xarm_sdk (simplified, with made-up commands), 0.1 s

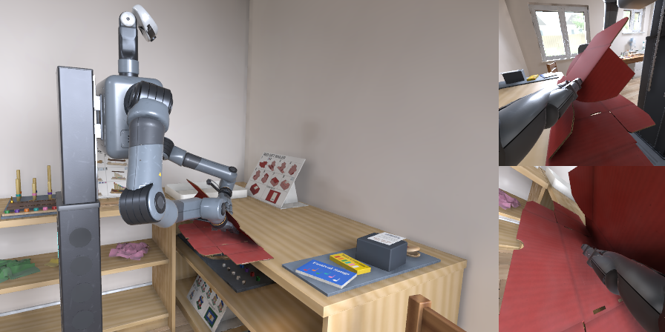R 363 -65 741, 8 8 -99, 71 70 11, 28, tips 59 103 74, 33 144 96, 6 153 101, -22 143 99. L 433 146 787, -56 -17 -81, 6 97 -24, 29, tips 58 -103 74, 34 -144 94, 6 -153 101, -22 -141 101. Base. Camera -182 -1169 1216, 51 85 -13, 86 -51 3
right.set_servo_cartesian([363.3, -65.4, 740.5, 173.7, 0.1, 134.5])
right.set_gripper_position(252)
right.move_thumb(58.7, 103.3, 73.5)
right.move_index(33.4, 143.6, 95.8)
right.move_middle(5.6, 153.0, 101.1)
right.move_ring(-21.7, 142.5, 99.5)
left.set_servo_cartesian([432.9, 146.2, 787.2, -163.7, -32.2, 167.8])
left.set_gripper_position(254)
left.move_thumb(58.0, -103.3, 73.7)
left.move_index(33.5, -144.2, 94.5)
left.move_middle(5.6, -152.7, 101.3)
left.move_ring(-21.5, -141.3, 101.0)
base.move(0.0, 0.0, 0.0)

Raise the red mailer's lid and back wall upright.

right.set_servo_cartesian([361.4, -67.3, 734.9, 175.7, -0.3, 134.6])
right.set_gripper_position(125)
right.move_thumb(58.0, 103.1, 73.5)
right.move_index(33.2, 145.1, 93.8)
right.move_middle(5.6, 146.1, 108.4)
right.move_ring(-21.6, 144.4, 94.7)
left.set_servo_cartesian([432.3, 147.2, 784.0, -164.5, -32.3, 167.8])
left.set_gripper_position(228)
left.move_thumb(57.7, -103.2, 73.7)
left.move_index(32.5, -138.5, 101.3)
left.move_middle(5.6, -152.9, 101.3)
left.move_ring(-21.5, -144.3, 96.9)
base.move(-0.1, 0.0, 0.0)
